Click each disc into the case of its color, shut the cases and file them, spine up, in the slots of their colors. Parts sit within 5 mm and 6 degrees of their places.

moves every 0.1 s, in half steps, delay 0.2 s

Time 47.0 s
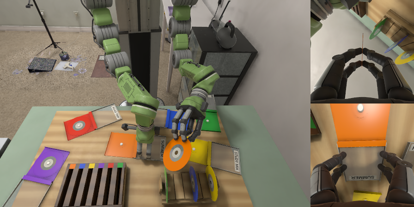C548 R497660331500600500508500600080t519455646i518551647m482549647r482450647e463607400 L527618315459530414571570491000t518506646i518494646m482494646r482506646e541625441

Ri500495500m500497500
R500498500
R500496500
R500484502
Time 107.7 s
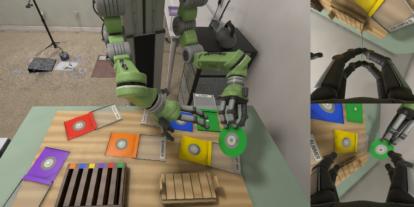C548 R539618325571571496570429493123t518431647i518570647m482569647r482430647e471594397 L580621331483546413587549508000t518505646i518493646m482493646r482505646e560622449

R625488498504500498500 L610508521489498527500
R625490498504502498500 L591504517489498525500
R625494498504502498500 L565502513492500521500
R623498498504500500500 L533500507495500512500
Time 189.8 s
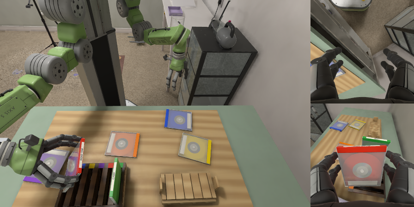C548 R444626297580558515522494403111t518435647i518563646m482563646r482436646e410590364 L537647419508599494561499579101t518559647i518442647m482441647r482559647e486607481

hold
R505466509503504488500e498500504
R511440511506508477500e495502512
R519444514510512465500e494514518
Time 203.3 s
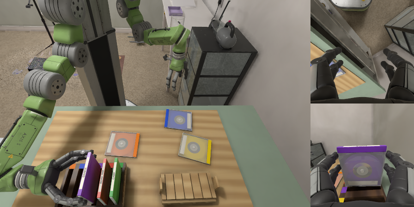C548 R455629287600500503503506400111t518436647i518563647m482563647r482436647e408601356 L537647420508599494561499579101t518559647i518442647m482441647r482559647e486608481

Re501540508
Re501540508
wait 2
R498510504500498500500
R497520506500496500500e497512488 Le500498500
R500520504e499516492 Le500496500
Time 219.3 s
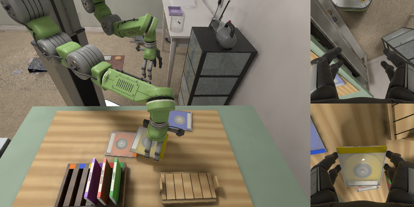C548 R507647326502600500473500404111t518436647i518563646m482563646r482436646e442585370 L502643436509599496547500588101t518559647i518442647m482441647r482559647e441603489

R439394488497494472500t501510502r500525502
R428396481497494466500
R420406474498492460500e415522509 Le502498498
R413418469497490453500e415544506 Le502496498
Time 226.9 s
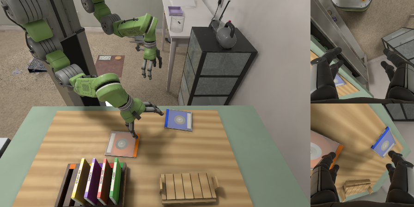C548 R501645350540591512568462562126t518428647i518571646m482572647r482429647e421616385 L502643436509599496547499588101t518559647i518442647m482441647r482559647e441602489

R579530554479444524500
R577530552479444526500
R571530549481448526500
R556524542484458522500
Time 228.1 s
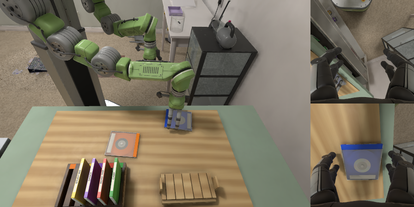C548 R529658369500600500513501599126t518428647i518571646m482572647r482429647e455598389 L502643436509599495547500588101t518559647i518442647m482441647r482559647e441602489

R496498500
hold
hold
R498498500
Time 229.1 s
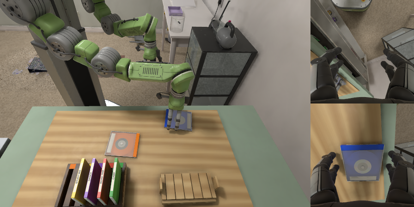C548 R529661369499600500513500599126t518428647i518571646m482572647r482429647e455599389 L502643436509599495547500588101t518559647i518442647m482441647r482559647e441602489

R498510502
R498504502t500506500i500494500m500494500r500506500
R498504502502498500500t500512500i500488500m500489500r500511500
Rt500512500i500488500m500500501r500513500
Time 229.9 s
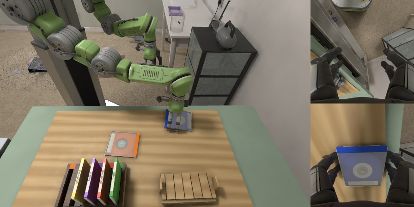C548 R529664369500600499513501599114t519436646i518566646m482571647r482435646e455599389 L502643436509599495547500588101t518559647i518442647m482441647r482559647e441602489

Rt500512502i500478502m500479502r500520503
R496504500i500480502m500483502r500521503
R496496500m500484502
R496484500
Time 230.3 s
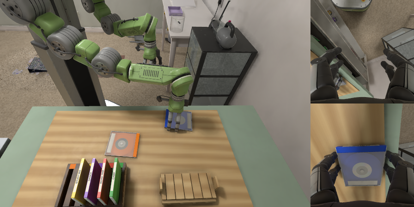C548 R529664369500600500513500599111t519434647i518562647m482562648r482435647e455599389 L502643437509599495547500588101t518559647i518442647m482441647r482559647e441602489

R496466500
R494444497500506496500
R488424495503516490500
R475408487505528486500e467508493
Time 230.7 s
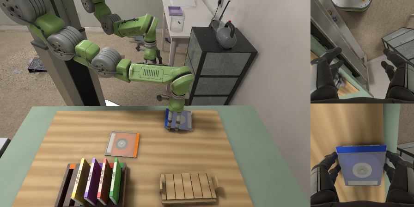C548 R529659369500600500513500599111t519435647i518562647m482562648r482435647e454599389 L502643436509599496547500588101t518559647i518442647m482441647r482559647e441602489

R462396478506538481500e457512490 Le502502498
R447396469508548477500
R436402461513554475500
R428412457517556474500
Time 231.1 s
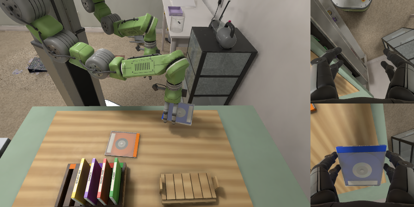C548 R524639366513599502535494593111t519435647i518562647m482562648r482435647e444601387 L502643436509599495547500588101t518559647i518442647m482441647r482559647e441602489

R424420452521558472500
R421430450523558472500
R417436447527558473500
R417446447531556473500
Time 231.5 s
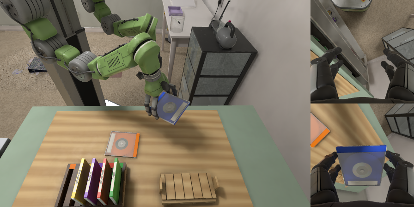C548 R509621356535594504566472569111t519435647i518562647m482562648r482435647e427603384 L502643436509599495547500588101t518559647i518442647m482441647r482559647e441602489

R417452445533554473500
R417458445535552473500
R417462445539550474500
R417466443541548474500
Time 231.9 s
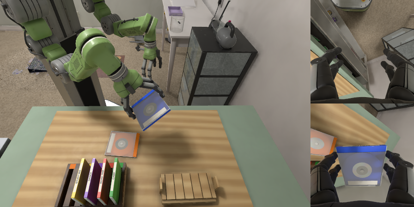C548 R492610344555583506578446530111t519435647i518562647m482562648r482435647e411604384 L502643436509599495547500588101t518559647i518442647m482441647r482559647e441602489

R417472443543546474500e450508499
R419478444545544472500
R419482442547540473500
R422488440551538473500
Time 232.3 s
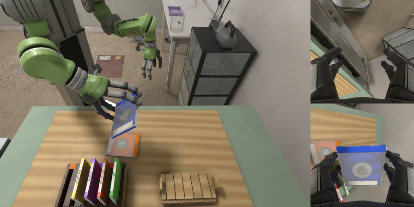C548 R475603332573568506568429483111t519435647i518562647m482562648r482435647e400605384 L502643436509599495547500588101t518559647i518442647m482441647r482559647e441602488

R424494440553534473500
R426502440553532473500
R426506438555528473500
R430514437557526474500
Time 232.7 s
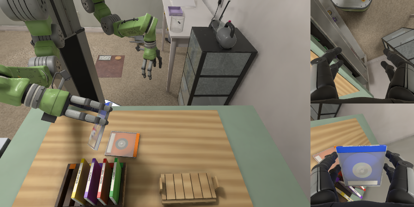C548 R459600319587549507543433440111t519435647i518562647m482562648r482435647e392604382 L502643436509599495547500588101t518559647i518442647m482441647r482559647e441602488

R434524435557522474500
R440540436557520474500
R446554434559516472500
R458572435557512474500
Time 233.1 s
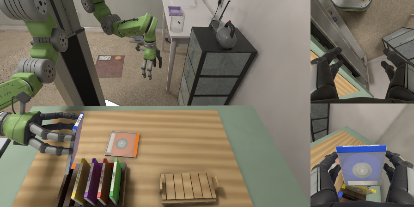C548 R444604305596527507518459410111t519435647i518562647m482562648r482435647e387604374 L502643436509599495547500588101t518559647i518442647m482441647r482559647e441602488

R472590437551510477500
R487592448540508482500
R499578466525506488500
R506552484513504493500
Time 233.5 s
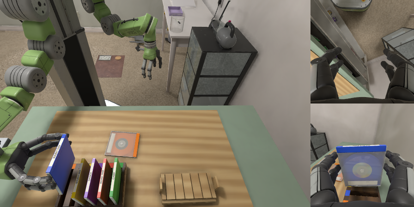C548 R436620290600505506506497400111t519435647i518562647m482562648r482435647e383605361 L502643436509599495547500588101t518559647i518442647m482441647r482559647e441602488

R504524496
Ri500479502m500485502r500522503
hold
R500498504500500502500
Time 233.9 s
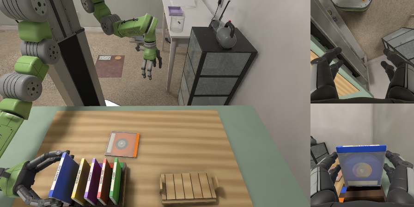C548 R437629286600499504504506400111t519435647i518562647m482562648r482435647e383606357 L502643436509599496547500588101t518559647i518442647m482441647r482559647e441602489

R500498502
hold
hold
hold
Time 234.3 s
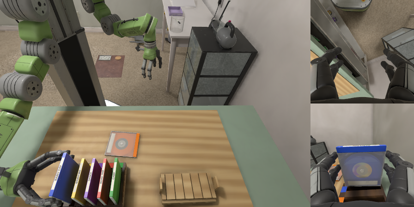C548 R437629286600500504504506400111t519435647i518562647m482562648r482435647e383606357 L502643436509599496547499588101t518559647i518442647m482441647r482559647e441602488

R501496506
hold
hold
hold
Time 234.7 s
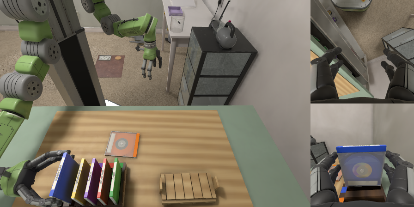C548 R437629287600500504504506400111t519435647i518562647m482562648r482435647e383606358 L502643436509599496547500588101t518559647i518442647m482441647r482559647e441602488

R498510502
R498520502502498498500
R498522502
R500514500
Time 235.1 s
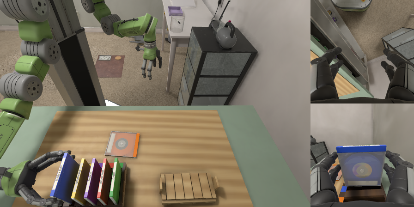C548 R437631287600500505505506400111t519435647i518562647m482562648r482435647e383607356 L502643436509599496547500588101t518559647i518442647m482441647r482559647e441602488

R500508498
R500504498
R500506502496500502500
R499510506494500501500
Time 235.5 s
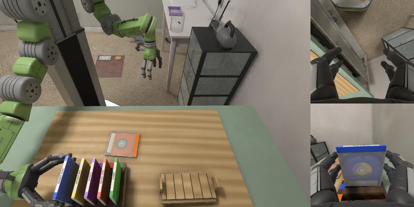C548 R437634286600499505505507400111t519435647i518562647m482562648r482435647e383607354 L502643436509599496547500588101t518559647i518442647m482441647r482559647e441602488

R499520508494500499500
R497526510492500499500
R497526508
R500522504
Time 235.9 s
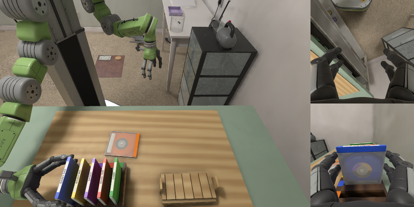C548 R437638287600500505505502400111t519435647i518562647m482562648r482435647e383608354 L502643436509599496547500588101t518559647i518442647m482441647r482559647e441602488

R500514502
R500508504
hold
hold
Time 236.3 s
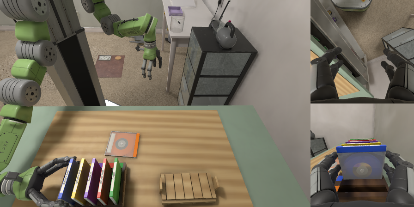C548 R437642287600500505505501400111t519435647i518562647m482562648r482435647e383609353 L502643436509599496547500588101t518559647i518442647m482441647r482559647e441602488

hold
Rt500506501i500489502m500493501r500511502
Rt500499500i500500501m500499500r500500501
Ri500501500m500501500r500499500
Rt500498500i500501500m500501500r500499500
Rt500498500i500501500m500502501r500498500
Rt500498500i500502500m500502501r500497500
R500498502t500496500i500507500m500505500r500495500
Rm500505499r500497500
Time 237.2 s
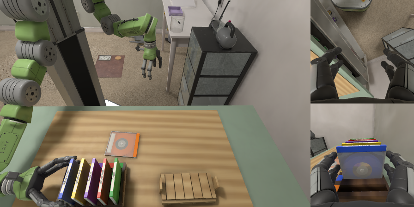C548 R437642287600500505505501400117t519431647i518565647m482566647r482432647e383609353 L502643436509599496547500588101t518559647i518442647m482441647r482559647e441602488

hold
hold
R494498501
R488498503m500501500
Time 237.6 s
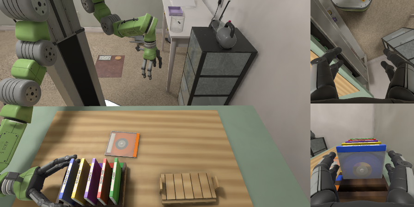C548 R437642287600500505505501400126t519428647i518571647m482571647r482428647e383609353 L502643436509599496547500588101t518559647i518442647m482441647r482559647e441602488

R478494502
R468488501
R465474513497502506500t500501500e489510527
R471452533496502516500
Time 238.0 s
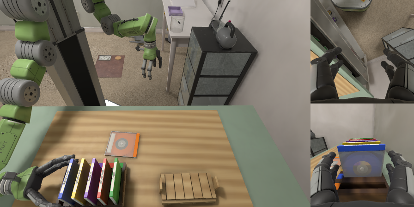C548 R434642287600500505505501400126t519428647i518571647m482572647r482428647e381608353 L502643436509599496547500588101t518559647i518442647m482441647r482559647e441602488

R484434559495504526500
R498422576494504536500
R513422586496504544500
R528436583497502548500
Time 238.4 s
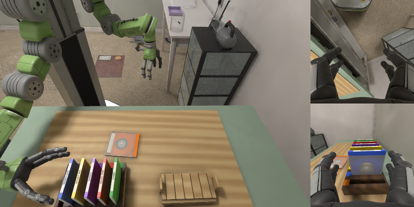C548 R428632295599515502502499400126t519429647i518571647m482572647r482428647e382610372 L502643436509599496547499588101t518559647i518442647m482441647r482559647e441602488

R541454574499502550500
R553470568499502550500
R562482565499502550500e523500547 Le500498500
R564492561499504548500e521510532
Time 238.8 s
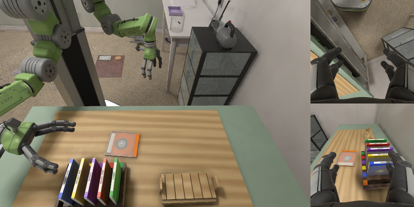C548 R435621312587549498499497400126t519429647i518571647m482572647r482428647e388606390 L502643436509599496547499588101t518559647i518442647m482441647r482559647e441602488

R569504557501504548500e523510514 Le500502500
R573514552501504548500e526502503
R574526546501504548500e533496491
R576540542503504549500e542490484
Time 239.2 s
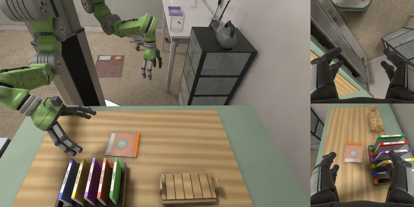C548 R449622324563577495497497400126t519429647i518571647m482572647r482428647e393607394 L502643436509599496547499588101t518559647i518442647m482441647r482559647e441602488

R579554536503504549500
R580570528503504549500
R574584520504504545500
R567596511506502541500
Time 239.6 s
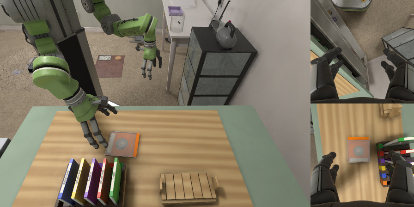C548 R465632332531595495494497400126t519429647i518571647m482572647r482428647e404605389 L502643436509599496547499588101t518559647i518442647m482441647r482559647e441602488

R552594503505500531500
R534580497504500521500
R519556496503500512500
R506524497
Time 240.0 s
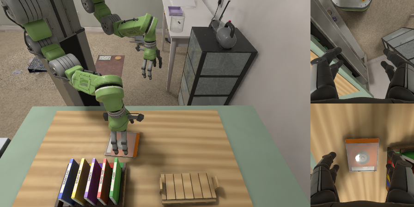C548 R477652334503600499494499400126t519429647i518571647m482572647r482428647e418605382 L502643436509599496547500588101t518559647i518442647m482441647r482559647e441602489

hold
R498498502
hold
hold
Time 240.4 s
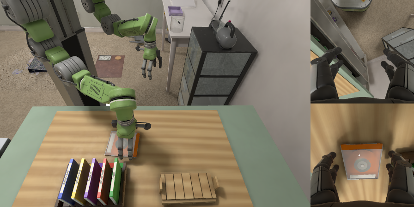C548 R479657333499600500494500400126t519429647i518571647m482572647r482428647e420605381 L502643436509599496547500588101t518559647i518442647m482441647r482559647e441602489

hold
R498500500
R498500500
R498500500
hold
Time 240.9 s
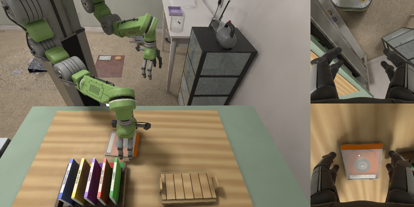C548 R479657333500600500494500400126t519429647i518571647m482572647r482428647e420605381 L502643436509599496547500588101t518559647i518442647m482441647r482559647e441602489

hold
R498512502
R498526504
R498530502
R500522502
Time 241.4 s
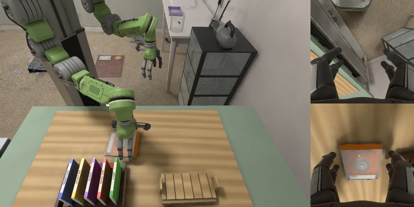C548 R479660333500600500494500400126t519429647i518571647m482572647r482428647e419607382 L502643436509599496547500588101t518559647i518442647m482441647r482559647e441602489

R500514502
R500508502t500502500i500498500m500498500r500502500
R498506502t500508500i500493500m500492500r500508500
Rt500512500i500489500m500488500r500512500
